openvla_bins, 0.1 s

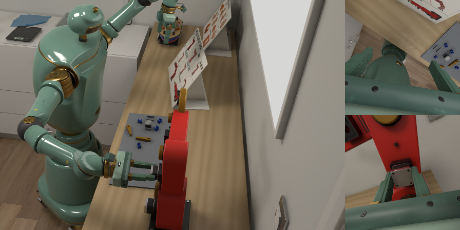R -66 185 1252, 99 11 3, -6 72 -70, 34. L -47 -385 1859, -21 79 58, 28 62 -73, 110. Base. Camera 1128, 6 -81 -59

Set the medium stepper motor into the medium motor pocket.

128 128 128 128 130 128 1 128 128 128 128 128 128 255 128 128 128
